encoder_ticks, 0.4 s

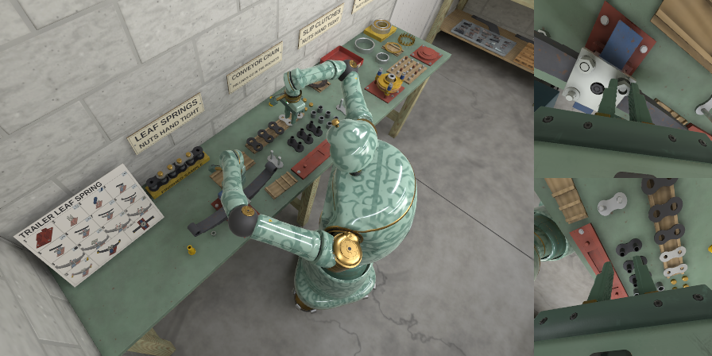R joints 127 74 -92 126 156 -130 49, 382 -326 244, 0 0 -100, 79 -62 0, 31. L joints 120 8 -114 83 -93 85 -147, 526 13 126, 1 0 -100, -17 -99 0, 18. Torso joints 249. Base. Camera 225 607 1268, 14 -51 -85, -96 -27 0
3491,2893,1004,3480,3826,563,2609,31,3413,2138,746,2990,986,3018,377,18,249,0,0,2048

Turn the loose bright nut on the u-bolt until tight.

3491,2893,1004,3479,3826,563,2608,31,3408,2139,753,2988,979,3026,774,29,249,0,0,2048
